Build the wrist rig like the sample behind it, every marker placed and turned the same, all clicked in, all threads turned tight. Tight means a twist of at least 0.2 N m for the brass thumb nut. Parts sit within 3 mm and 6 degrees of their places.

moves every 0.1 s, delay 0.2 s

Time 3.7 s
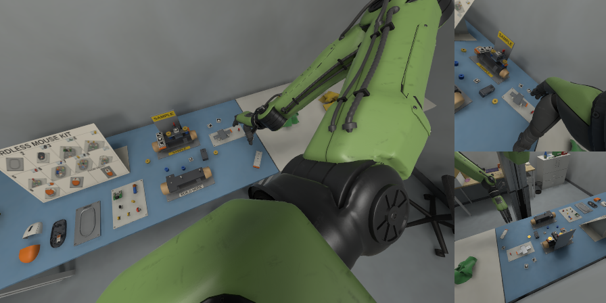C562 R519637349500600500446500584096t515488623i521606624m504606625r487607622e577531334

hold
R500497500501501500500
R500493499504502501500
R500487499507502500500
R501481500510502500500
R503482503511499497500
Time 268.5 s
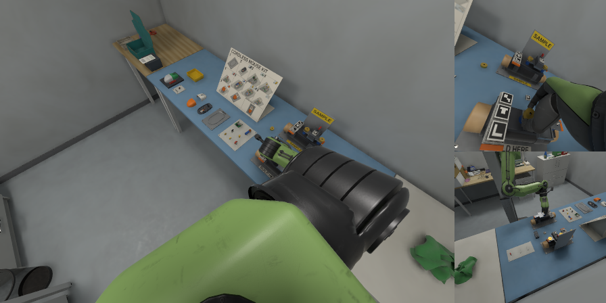C562 R564670336502600501590497543012t515528624i515566626m507544574r490540566e593611273

Rt501510497i502489496m500500497r500500497
Rt501515496i502484495
Rt501515495m500500497r500500497
Rt501515495i502484495m500500497r500500497
Rt501515495m500500497
Rm500500497r500500497
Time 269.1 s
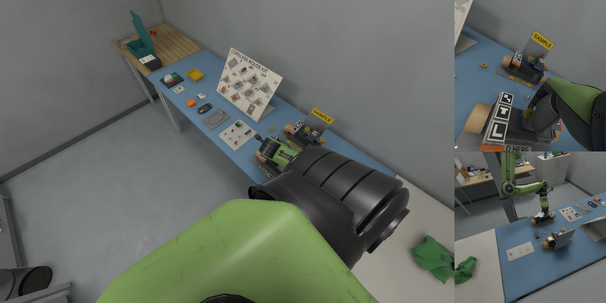C562 R564670336502600501590498543009t515530624i515564625m507544571r490540563e593611273

Rt501516496i503483495m500500497r500501497
Rm500500497
Rt501516495m500500497r500501498
Rm500500497r500501498
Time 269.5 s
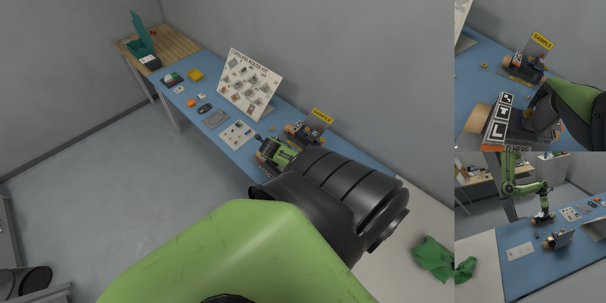C562 R564670336502600501590497543009t515530624i516564625m507544566r490541558e593611273

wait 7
Rt501509497i501491497m500500501r500500501
Rt500496500i500504500m500500502r500499502
Rt498496500i501505500m500500503r500499503
Rt493498500i507503500m500500503
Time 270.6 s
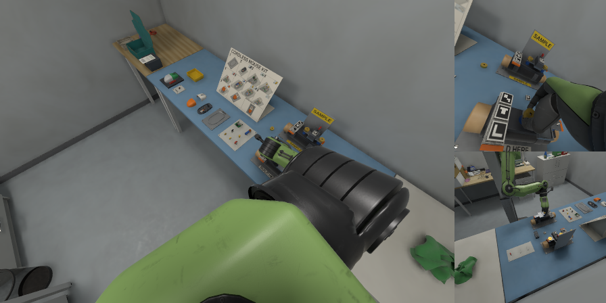C562 R564670336502600501590497543011t516528624i516565625m507544564r490542557e593611273

Rt488502500i512498500r500500502
Rt486506500i513494500m500500502
Rt491508500i508492500r500500502
Rt500510500i500490499m500500502
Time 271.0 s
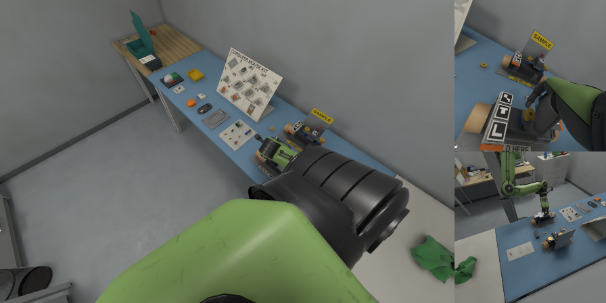C562 R564670336502600501590497543013t506527624i526566626m507544567r490541560e593611273

Rt510515498i494485496
Rt514518497i492483494
Rt516513498i494489496
Ri493489496r500500501
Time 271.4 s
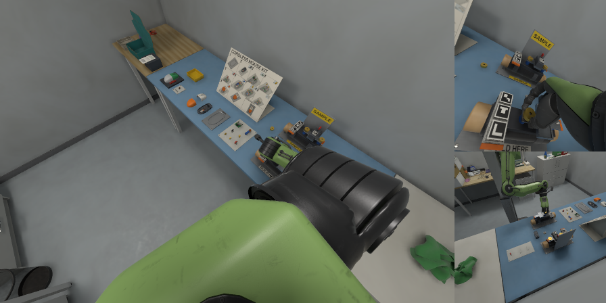C562 R564670336502600501590497543001t502534625i529555625m507544569r490541562e593611273

Rt514513497i493489495
Rt515514496m500500501
Rt515515495i494488494
Rt515516494i494488494
Rt515517494
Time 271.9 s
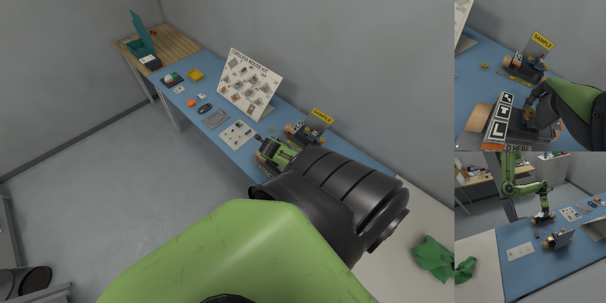C562 R564670336502600501590498543003t504532625i526556625m507544569r490541562e593611273

Rt516518494i496487494
hold
Rt509499500i496506500
Rt508496500i497509500
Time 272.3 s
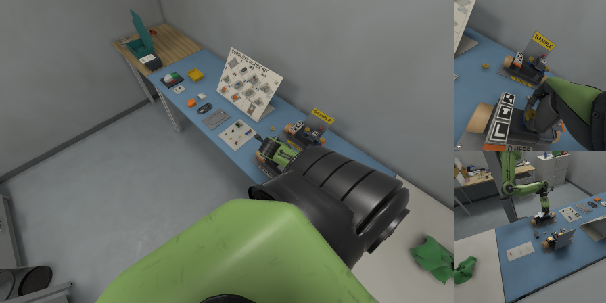C562 R564670336502600501590498544006t507530624i520559625m507544570r490541562e593611273

Rt505496500
Rt496497500i503504500
Rt490501500i509499500
Rt487505500i513495500
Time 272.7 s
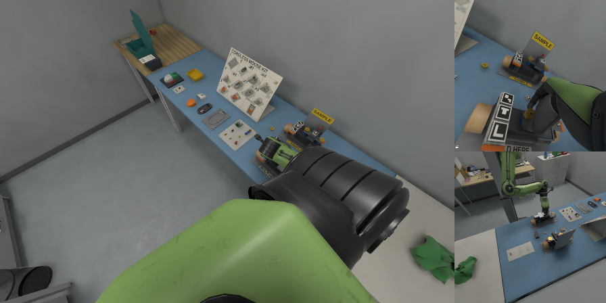C562 R564670336502600501590497543015t515526624i517567625m507544570r490541562e593611273

Rt488507500i511493500
Rt496509500i504492500
Rt506513499i496488498
Rt513517497i491483495
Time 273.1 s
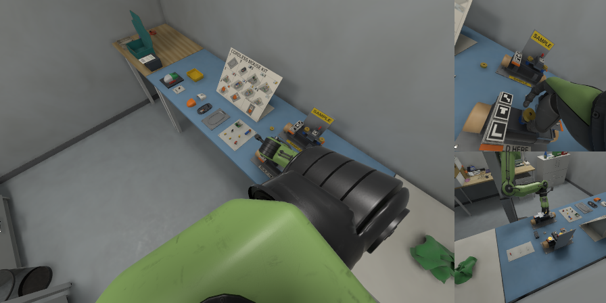C562 R564670336502600501590497543008t500530624i531562625m507544570r490541562e593611273

Rt516513498i493488496
hold
Rt514513498
Rt513514497i495489495
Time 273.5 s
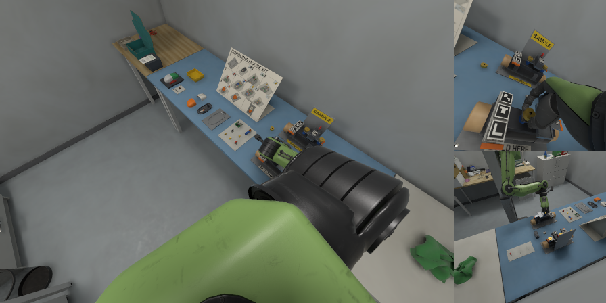C562 R564670336502600501590498543003t504532625i527556625m507544570r490541562e593611273

Rt513515496
Ri494489494
Rt513516495
Rt513516495
hold
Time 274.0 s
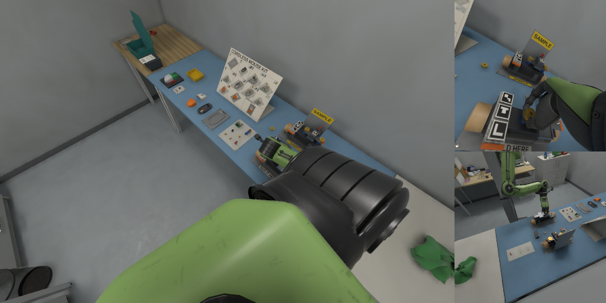C562 R564670336502600501590498543004t506532625i525557625m507544570r490541562e593611273

Rt503500500i499505501
Rt502497500i500507501
Rt501496500i501509501
Rt499498499i502505500
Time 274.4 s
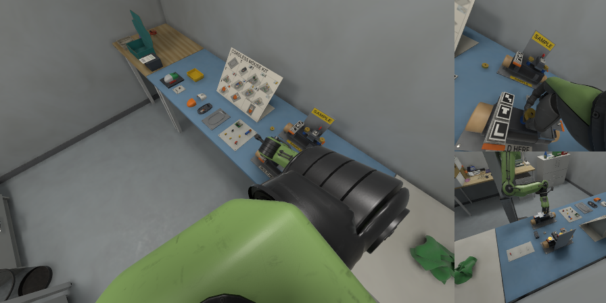C562 R564670336502600501590498543009t507529624i523561625m507544570r490541562e593611273

Rt495501500i504500500
Rt493504500i507496500
Rt493506500i507495500
Rt497506500i503494500
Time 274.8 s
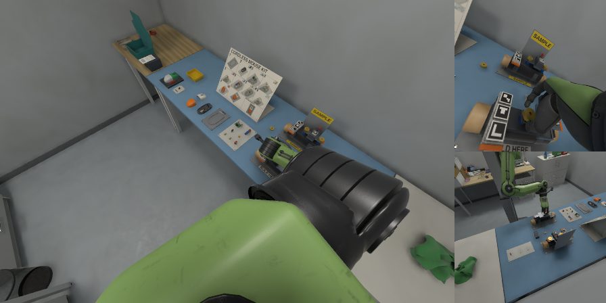C562 R564670336502600501590497543012t505528624i526565625m507544570r490541562e593611273

Rt504510499i497491498
Rt511515498i492485496
Rt514518496i491484494
Rt515513498i494489496
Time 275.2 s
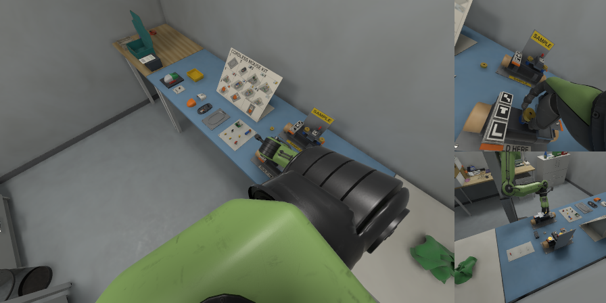C562 R564670336502600501590497543003t501532625i529556625m507544570r490541562e593611273

Ri495490496
Rt514513498
hold
Rt513514497i495489495
hold
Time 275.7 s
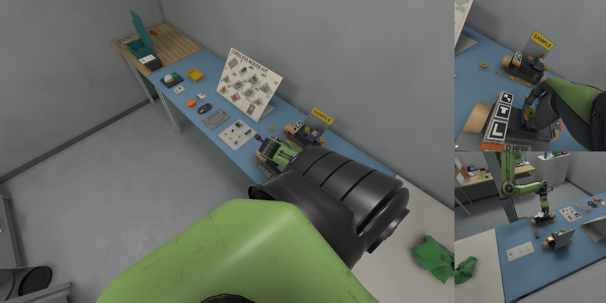C562 R564670336502600501590498543003t506532625i527556625m507544570r490541562e593611273

hold
Rt512515496i495489495
hold
Rt507515496i497490496
Rt501506499i501499499
Rt496499499i504507500
Rt498497500i503508501
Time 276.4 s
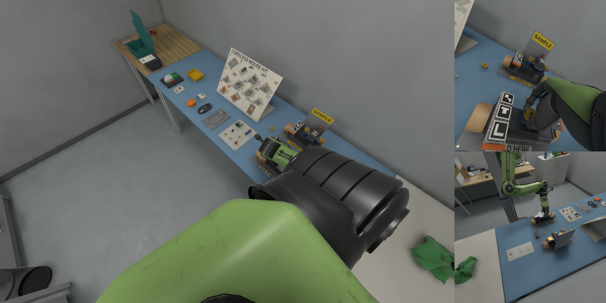C562 R564670336502600501590498543004t506531625i525557625m507544570r490541562e593611273

Rt502496500i499508501
Rt508496500i493506501
Rt510496500i489504500
Rt499500500i501500500
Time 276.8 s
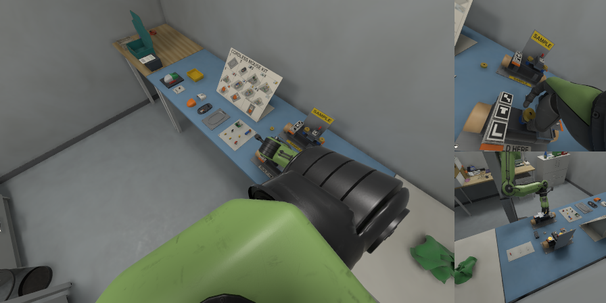C562 R564670336502600501590497543011t504528625i527565626m507544570r490541562e593611273

Rt500501500i499500500m500500502r500500501
Rt504500500i496501500m499499504r500499503
Rr500499503
Rt504507500i495496500
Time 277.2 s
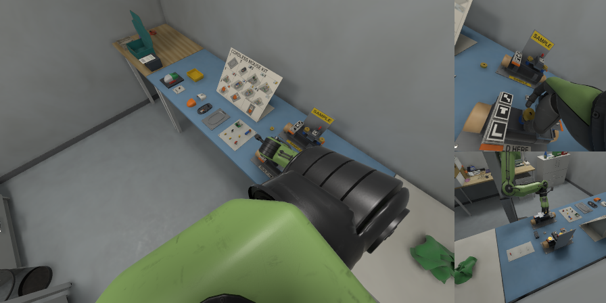C562 R564670336502600501590497543014t510527625i521568626m507544571r490541563e593611273

Rt501506500i498495500r500500501
Rt500501500i499494500
Rt500504499i500496499
Rt501511497i501490497m500500499r500500499
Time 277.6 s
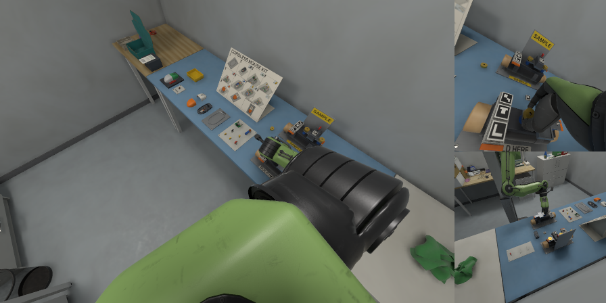C562 R564670336502600501590497543011t515528625i515566626m506543574r490540566e593611273

Rt502518495i503484495m500500497r500500497
Rt502521494i503482494
Rm500500497r500500497
Rt501518495i502484495m500500497r500500497
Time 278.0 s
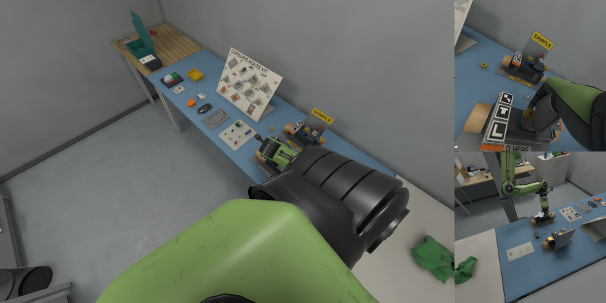C562 R564670336502600501590497543010t515529625i515564626m506543573r490540565e593611273

Rt500512497i501489497m500500497
Rt500510498i501492498m500500497r500500497
Rt500510497m500500497
Rm500500497r500501497
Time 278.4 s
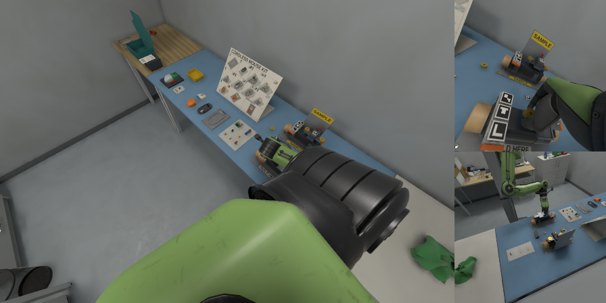C562 R564670336502600501590497543009t515529625i515564626m506543568r490540561e593611273

Rm500500497
hold
Rm500501499r500501499
hold
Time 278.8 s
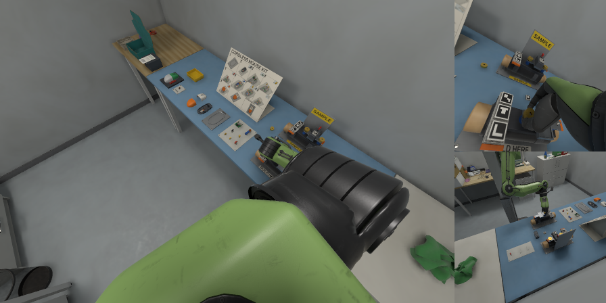C562 R564670336502600501590497543010t515529625i515564626m506543565r490541557e593611273

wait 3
Rt501513497i502488497m500500501r500500501
Rt500498500i500502500m500500502r500499502
Rt499495500i501505500m500500503
Rt494497500i505504500m500500503r500499502
Rt488501500i511499500r500500502
Rt485506500i513494500m500500502r500500502
Rt489508500i510492500r500500502
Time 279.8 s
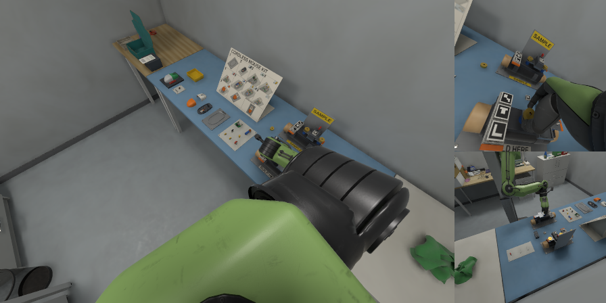C562 R564670336502600501590497543016t511525625i519568626m506544567r490541559e593611273

Rt498510500i502491499m500500502
Rt509514499i495487497r500500501
Rt514517497i491484494r500500501
Rt516512499i494489496
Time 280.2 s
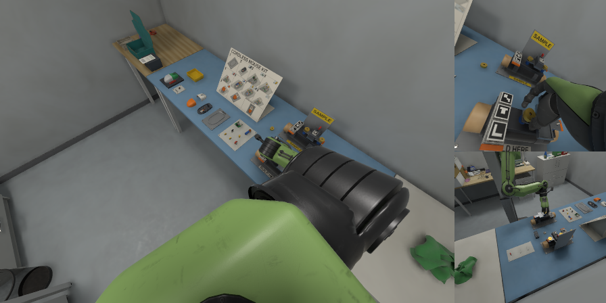C562 R564670336502600501590497543005t499532625i531560626m506544569r490541561e593611273

Rt516512498
Ri495489496m500500501
Rt514514496i494489495
Rt514515495r500500501
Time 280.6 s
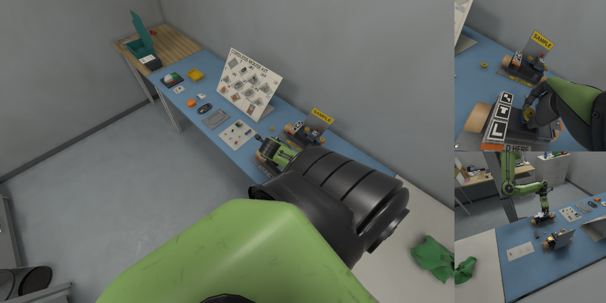C562 R564670336502600501590497543003t504532626i527556625m506544570r490541562e593611273

Rt514516494i494488494
Rt514517494
Rt513518494i496488494
Ri497487495
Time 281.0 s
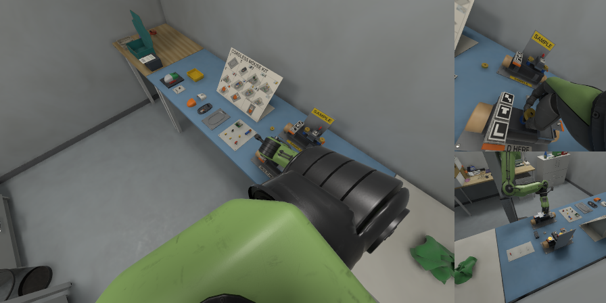C562 R564670336502600501590498543005t508530625i522558625m506544571r490541563e593611273

Rt507498500i495506501
Rt501493500i497510501
Rt498491501i499511501
Rt495495501i502507501
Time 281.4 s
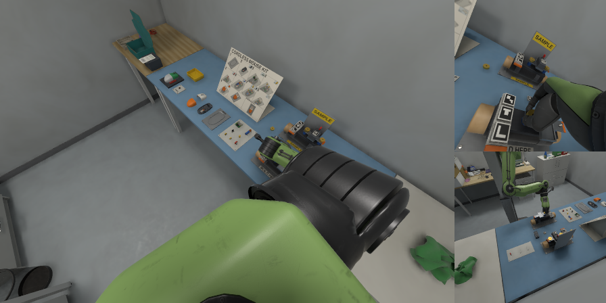C562 R564670337502600501590498543003t517533624i518558625m506544571r490541563e593611272

Rt490500500i508500500
Rt486505500i513495500
Rt487507500i512493500
Rt495508500i506492499
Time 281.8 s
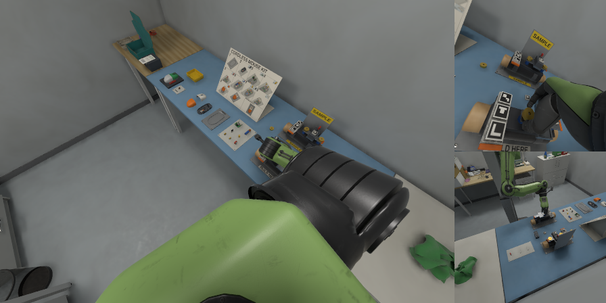C561 R564670336502600501590497543016t510525625i520568626m506544571r490541563e592611273

Rt505512499i497488498
Rt512517498i492484495
Rt514518497i492484494
Rt515512499i494489496
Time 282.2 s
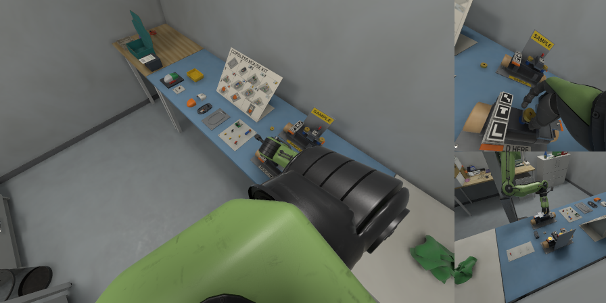C562 R564670336502600501590497543004t500532625i530558625m506544571r490541563e593611273

hold
Rt514513498
Rt513514497i494489495
Rt513514496
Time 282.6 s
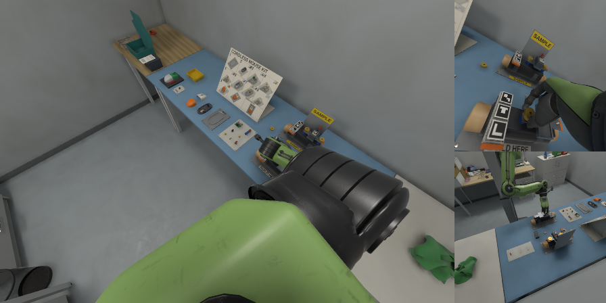C562 R564670336502600501590498543003t505532626i527556625m506544571r490541563e593611273

hold
Rt513515496i496489495
hold
hold
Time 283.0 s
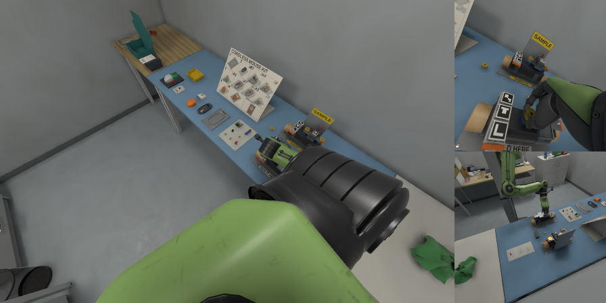C562 R564670336502600501590498543005t507531625i524557625m506544571r490541563e593611273

Rt499498500i500507501
Rt498496500i502509501
Rt497497500i503508501
Rt496500499i505502500
Rt494503500i505498500
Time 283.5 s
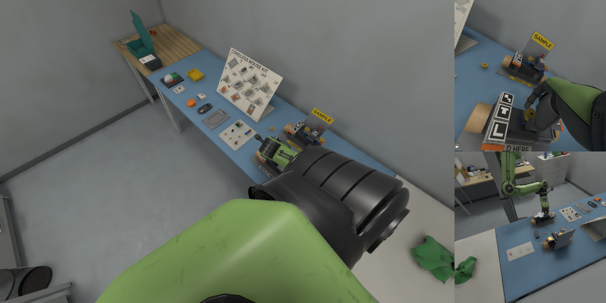C562 R564670336502600501590497543012t505528625i525565626m506544571r490541563e593611273

Rt494504500i506496500
Rt497505500i503495500
Rt504509499i498492498
Rt511514499i493486496
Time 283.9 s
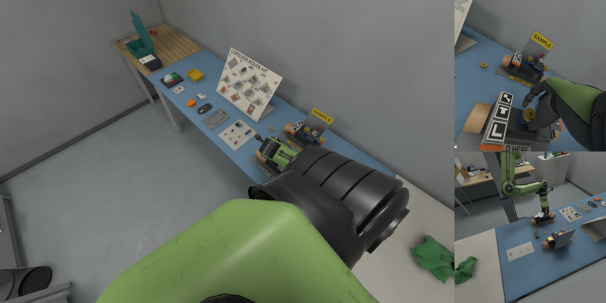C562 R564670336502600501590497543008t499530625i531563626m506544571r490541563e593611273

Rt514517497i491483494
Rt516512499i494489497
Ri494490496
hold
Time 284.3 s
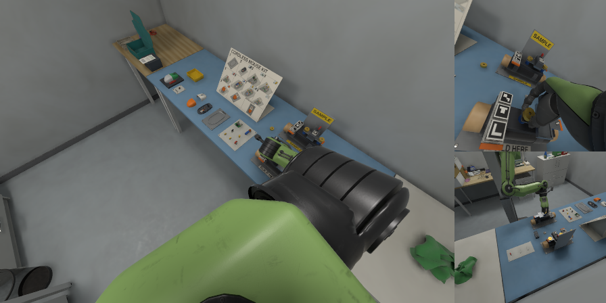C562 R564670336502600501590497543001t501534625i528555625m506544571r490541563e593611273

hold
Rt513513498
Ri496490496
hold
Rt512514497i495490496
hold
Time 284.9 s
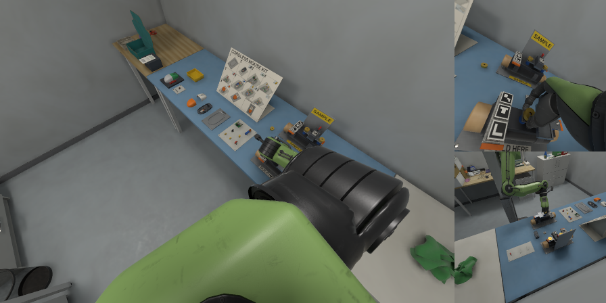C562 R564670336502600501590497543004t505532626i526556625m506544571r490541563e593611273

Rt507516496i496489495
Rt501508498i501497498
Rt496500499i505505500
Rt496498500i504507501
Rt500496499i499508501
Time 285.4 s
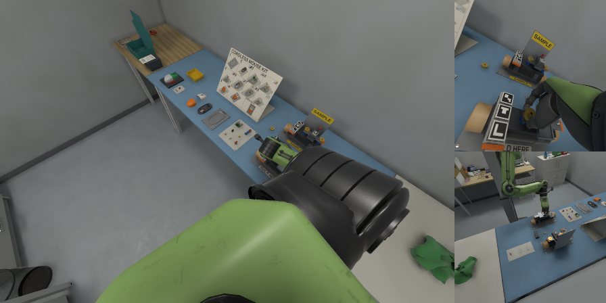C562 R564670336502600501590498543004t504531625i526557625m506544571r490541563e593611273

Rt507495500i493507501
Rt512495500i489506500
Rt501500500i499500500
Rt500501500i499500500m500500501
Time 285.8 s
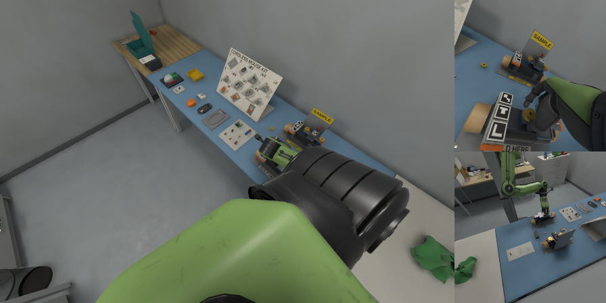C562 R564670336502600501590497543012t504528625i526565626m506544571r490541563e593611273

Rt504499500i495501500m500499503r500499503
Rt507498500m500499503
hold
Rt502508499i498495499
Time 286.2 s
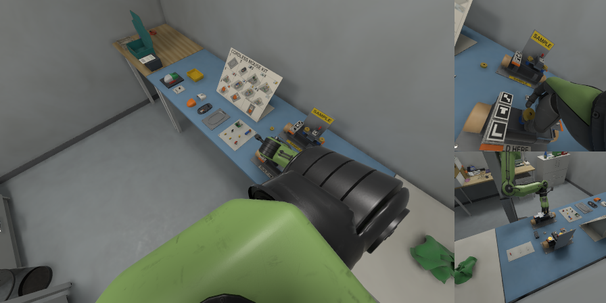C562 R564670336502600501590497543015t511526625i518568626m506543573r490540565e593611273

Rt501508499i499494499
Ri500494500
R500500499502502501500t500503499i500499500
R501500499505504503500t501515495i502486495m500500499r500500498
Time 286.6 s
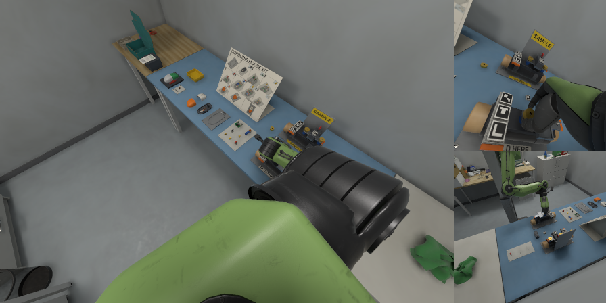C562 R564670336502600501590497543011t515528625i515566625m506543574r490540566e593611273

R501500498508507505500t503527490i504474489m500500497r500500497
R501500498509509506500t504534486i505469486r500500497
R500500497507514504500m500500497r500500497
R500499497504518502500m500500497r500500497
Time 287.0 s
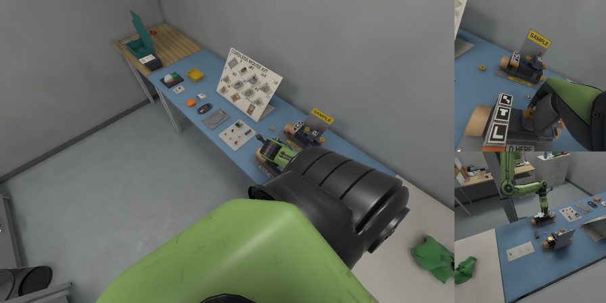C562 R564670336499600507593498538009t515529624i515564625m506543573r490540564e594610272

R499499498503520501500m500500497r500500497
R499500498503520500500i503471486m500500497r500501497
R500499497503519500500
R500499496503517500500t509531486m500500497r500501497
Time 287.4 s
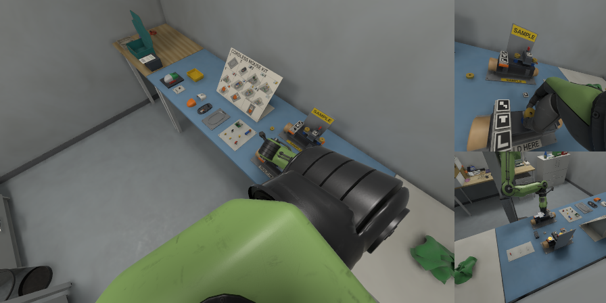C562 R564670336498599516599500516007t513531624i518563625m506543569r490540560e591612272

R500500496503514500500
R500500495502512500500t512531487m500500497r500501498
R500499495501510499500
R500499495501507499500
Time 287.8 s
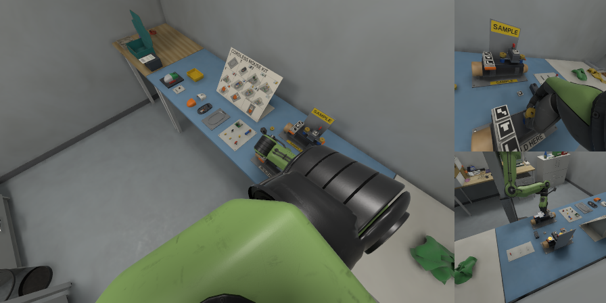C562 R564671336502598522600500491005t510532623i518563625m506543565r490542557e586617273

R500499495500504500500t513531486m500502499r500501500
hold
Rt514531486
hold
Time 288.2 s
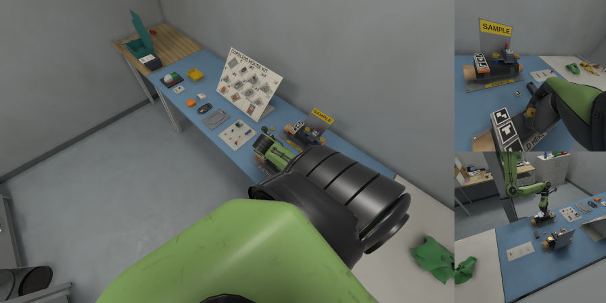C562 R564670336504597523599500484006t510532623i518562625m506544563r490542556e585617273

hold
R500499498500500500500t514531486
hold
hold
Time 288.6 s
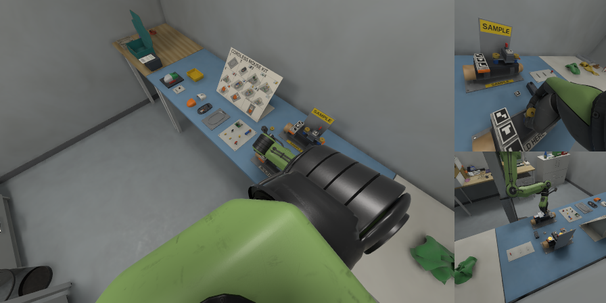C562 R564670336504597523599500484006t511532623i518562625m506545563r490543556e585617273

Rt515531486
R500500499500500500500
hold
Rt496523489i503473487
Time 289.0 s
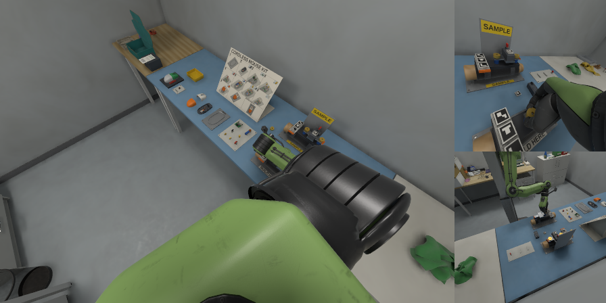C562 R565670337503597524599500484004t517535623i518561625m506545563r490543556e585617274

Rt493508497i504477489
hold
R494497498t493505497i503476488
Ri504476488
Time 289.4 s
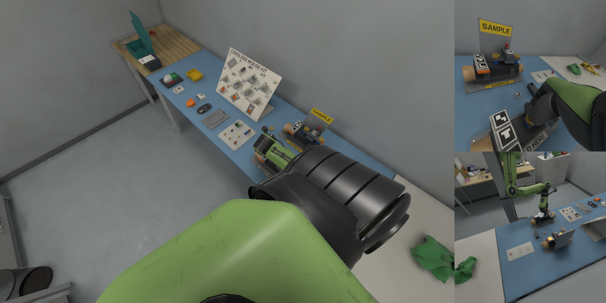C562 R565671337504597523599500484000t526557615i517555623m506545563r490543556e584617274

Rt494505496
Rt496504497i503477489
Rt494494501i500486494m500499503r500499502
Rt491477507i497505502m500500505r500497506
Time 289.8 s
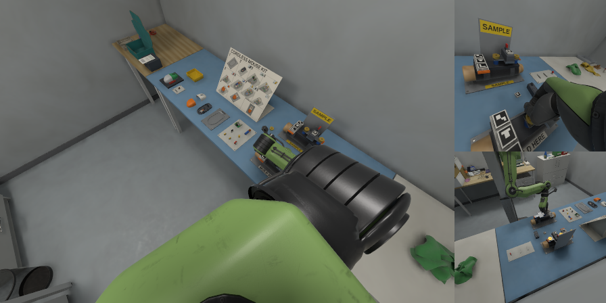C562 R565671337504597523599500484000t527556614i518555623m506545563r490543556e584617274

Rt490467508i497516503m500499509r500498506
Rt491470507i497517503m500499505r500499506
Rt491475504i498514501m500500502r500500505
Rt496492502i499506500m500500502
